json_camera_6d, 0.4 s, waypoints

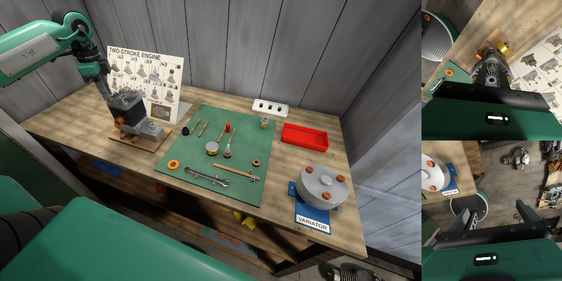R 521 143 270, 0 69 72, 93 27 -26, 110. L -373 -167 610, 0 69 72, -24 -70 67, 22. Base. Head 22 46. Camera 548, 0 -69 -73
{"right": {"position": [0.521, 0.143, 0.270], "rotation": [0.372, -0.673, 0.639, 0.928, 0.270, -0.256], "gripper": 0.110}, "left": {"position": [-0.373, -0.167, 0.610], "rotation": [-0.971, 0.173, -0.162, -0.237, -0.703, 0.670], "gripper": 0.022}, "base": [0.000, 0.000, 0.000], "head": [0.381, 0.810]}

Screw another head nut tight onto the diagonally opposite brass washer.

{"right": {"position": [0.521, 0.142, 0.270], "rotation": [0.372, -0.673, 0.639, 0.928, 0.270, -0.256], "gripper": 0.110}, "left": {"position": [-0.373, -0.167, 0.610], "rotation": [-0.971, 0.175, -0.165, -0.240, -0.702, 0.671], "gripper": 0.000}, "base": [0.000, 0.000, 0.000], "head": [0.379, 0.810]}
